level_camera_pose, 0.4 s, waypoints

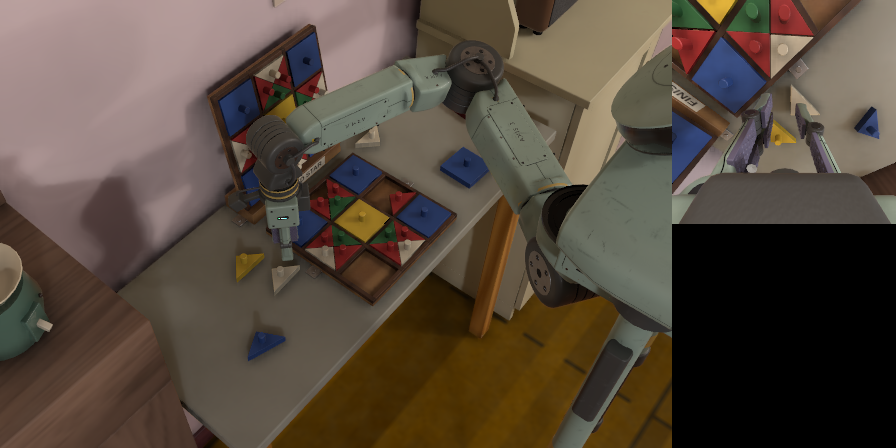R -102 1064 828, 0 100 0, 13 0 -99, 30. Base. Camera 1133, -1 77 63, 100 1 0
R474766457500600500513500401030 B500500500

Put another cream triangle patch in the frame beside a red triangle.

R471768450500600500514500401030
